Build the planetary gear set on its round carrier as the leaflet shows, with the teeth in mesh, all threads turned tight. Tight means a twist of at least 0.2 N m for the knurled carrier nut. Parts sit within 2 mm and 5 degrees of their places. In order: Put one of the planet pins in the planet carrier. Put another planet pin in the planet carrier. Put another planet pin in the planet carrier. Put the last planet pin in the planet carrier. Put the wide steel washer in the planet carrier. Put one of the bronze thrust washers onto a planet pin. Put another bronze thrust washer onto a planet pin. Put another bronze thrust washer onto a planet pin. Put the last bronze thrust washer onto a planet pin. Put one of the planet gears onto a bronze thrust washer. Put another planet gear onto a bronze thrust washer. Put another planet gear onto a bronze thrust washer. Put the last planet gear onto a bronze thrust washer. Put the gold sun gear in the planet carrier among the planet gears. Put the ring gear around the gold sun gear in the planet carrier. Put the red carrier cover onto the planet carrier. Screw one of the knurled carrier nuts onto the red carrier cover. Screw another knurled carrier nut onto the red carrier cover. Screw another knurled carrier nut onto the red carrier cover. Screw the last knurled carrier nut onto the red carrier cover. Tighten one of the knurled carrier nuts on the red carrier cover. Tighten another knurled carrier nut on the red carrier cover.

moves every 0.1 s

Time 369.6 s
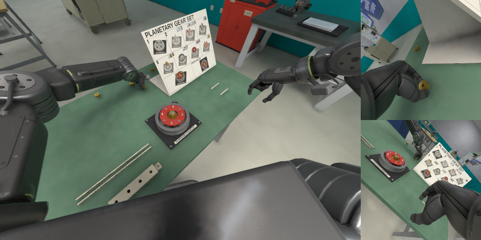C558 R568580326500600500426499567025t512513605i512566606m505536562r491533555l482533550e628563256 L449621384500600500505500400011t513477604i512444605m506463556r492466550l482467545e416553297 E487557

L500474498
L500464497m500500498r500499498l500499499
L504457490500498500500e495473496
L510451480500496500500
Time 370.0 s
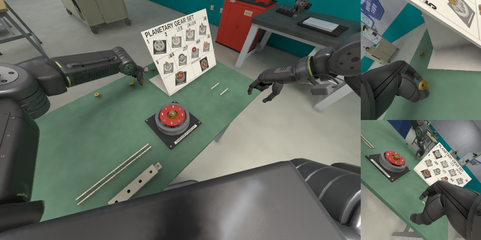C558 R568580326500600500426499567025t512513605i512566606m505536562r491533555l482533550e628563256 L450610383500600500505500400011t513477604i512444605m506463553r492466548l482467544e414547296 E487557

L518456467500494500500
L524466455499493500500
L528479448499491500500e493473489
L531489444499491500500e497478492
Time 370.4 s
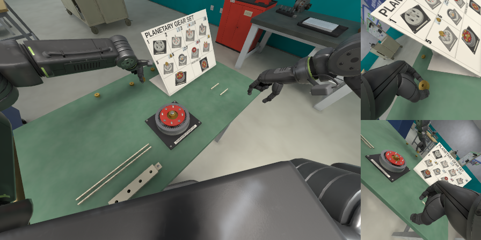C558 R568581326499600500426499567025t512513605i512566606m505536562r491533555l482533550e628564256 L457598370500600500513500401011t513477604i512444605m506463553r492465548l482466543e410536292 E487557

L532496442499490500500e502482496
L533499441499490500500e507484499
L533500441499490500500e517475500
L533500441499490500500e529463500
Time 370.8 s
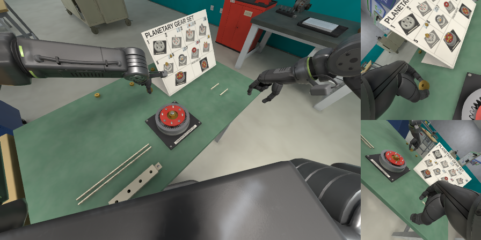C558 R568581327500600500426500567025t512513605i512566606m505536562r491533555l482533550e628564256 L469597350500600501525501403011t513477604i512444605m506463553r492465548l482466543e412529290 E487557

L532500442499490500500e537456498
L531501444499490500500e539464500
L525506453499492500500e533481503
L516513469499494500500
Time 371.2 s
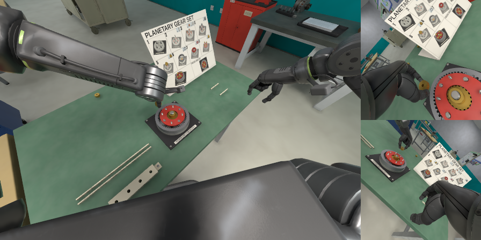C558 R568581327499600500426499567025t512513605i512566606m505536562r491533555l482533550e628563257 L480597331500600501536501407011t513477604i512444605m506463553r492465548l482466543e424517291 E487557

L508514483
L502510493
hold
hold
